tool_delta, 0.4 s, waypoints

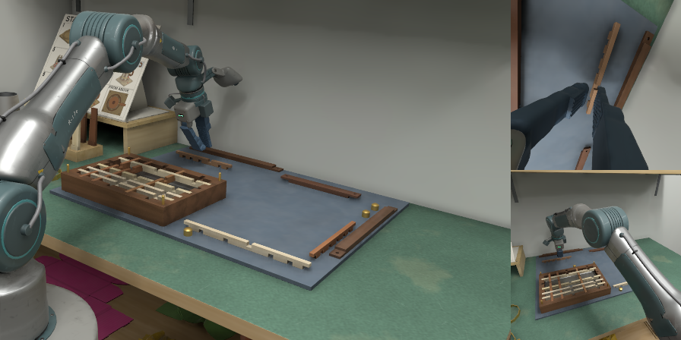R -114 430 1481, 20 93 30, 51 -36 78, 14. Base. Camera 506, 2 32 95, 100 -6 0

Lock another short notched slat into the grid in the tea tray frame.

R503514525497501500500
